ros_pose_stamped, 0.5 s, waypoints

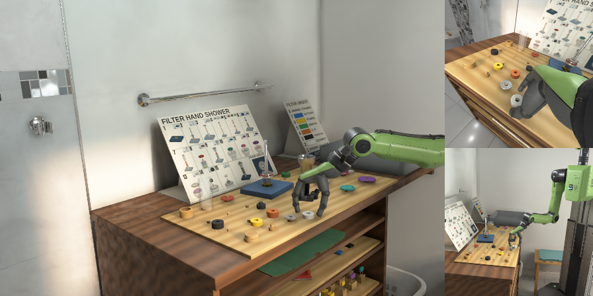R 473 -181 32, 20 32 -93, 85 -53 0, 29, tips 15 17 125, 15 77 125, 6 43 74, -10 40 66. Base. Camera 646 826 427, 5 -98 -21, -100 -4 -6
pose: {position: {x: 0.4733, y: -0.1809, z: 0.0317}, orientation: {x: -0.860, y: -0.474, z: -0.168, w: 0.092}}
gripper: {position: 0.0288}
thumb: {thumb_x: 0.0150, thumb_y: 0.0167, thumb_z: 0.1246}
index: {index_x: 0.0149, index_y: 0.0774, index_z: 0.1251}
middle: {middle_x: 0.0064, middle_y: 0.0434, middle_z: 0.0739}
ring: {ring_x: -0.0101, ring_y: 0.0404, ring_z: 0.0658}
base: {forward: 0.0000, left: 0.0000, turn_left: 0.000}

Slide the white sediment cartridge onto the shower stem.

pose: {position: {x: 0.4733, y: -0.1811, z: 0.0256}, orientation: {x: -0.860, y: -0.474, z: -0.168, w: 0.092}}
gripper: {position: 0.0213}
thumb: {thumb_x: 0.0150, thumb_y: 0.0227, thumb_z: 0.1246}
index: {index_x: 0.0149, index_y: 0.0724, index_z: 0.1251}
middle: {middle_x: 0.0065, middle_y: 0.0434, middle_z: 0.0740}
ring: {ring_x: -0.0101, ring_y: 0.0404, ring_z: 0.0659}
base: {forward: 0.0001, left: 0.0000, turn_left: 0.000}
